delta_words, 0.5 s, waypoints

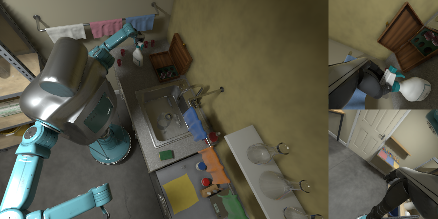R -234 946 -90, 0 100 0, -98 0 -21, 96, tips 15 -12 123, 21 106 124, 4 106 125. L -60 993 1011, -17 97 20, -76 0 -66, 17, tips 18 -30 124, 20 -63 126, 4 -61 125. Base. Camera 1278, 14 91 40, 99 -15 0

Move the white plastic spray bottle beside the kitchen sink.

R left 1 near 1 L right 21 up 5 near 46 cw 12 close 15t500464483i500526489m501513493 B500500500
